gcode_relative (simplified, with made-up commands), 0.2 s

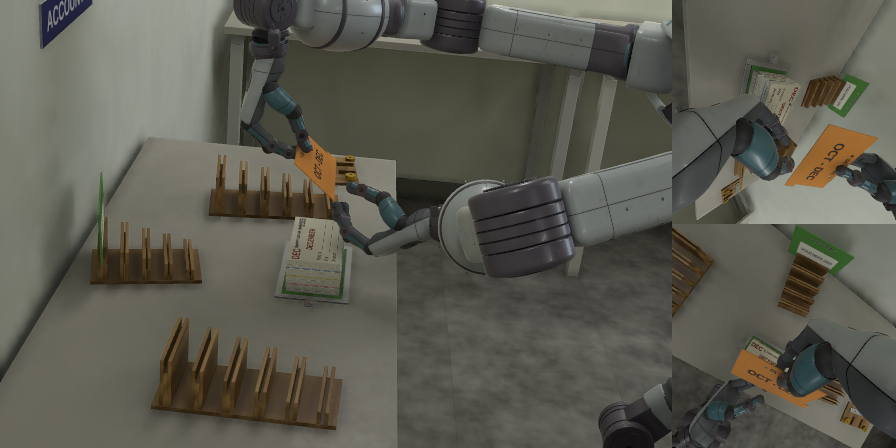R 798 -55 241, -71 0 -71, 71 0 -71, 0, tips 20 49 152, 33 65 154, 7 66 154. L 704 -53 150, 74 -60 31, -43 -6 90, 22, tips 21 -36 153, 30 -79 155, 6 -79 154. Base. Camera 710 1671 907, 1 -91 -42, -100 -5 8

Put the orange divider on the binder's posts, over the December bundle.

T1 M100 (index) 0.2 1.4 1.4
T1 M100 (middle) -0.8 1.0 0.2
T2 G91 G1 X6.6 Y0.2 Z10.1 A-0.7 B-6.9 C-0.1 S22.1
